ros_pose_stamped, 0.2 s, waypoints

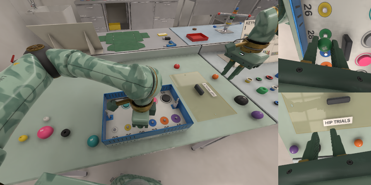R 603 -339 161, 0 -1 -100, 90 44 -1, 24. L 359 28 88, 0 0 -100, 100 8 0, 26. Base. Camera 192 11 457, 64 9 -76, 14 -99 0
right_pose: {position: {x: 0.6028, y: -0.3394, z: 0.1615}, orientation: {x: 0.527, y: 0.850, z: -0.005, w: 0.004}}
right_gripper: {position: 0.0239}
left_pose: {position: {x: 0.3585, y: 0.0283, z: 0.0877}, orientation: {x: 0.679, y: 0.734, z: -0.001, w: 0.001}}
left_gripper: {position: 0.0260}
base: {forward: 0.0000, left: 0.0000, turn_left: 0.000}

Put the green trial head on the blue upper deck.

right_pose: {position: {x: 0.6029, y: -0.3393, z: 0.1613}, orientation: {x: 0.527, y: 0.850, z: -0.005, w: 0.003}}
left_pose: {position: {x: 0.3595, y: 0.0293, z: 0.0782}, orientation: {x: 0.679, y: 0.735, z: -0.001, w: 0.001}}
left_gripper: {position: 0.0000}
base: {forward: 0.0000, left: -0.0001, turn_left: 0.000}
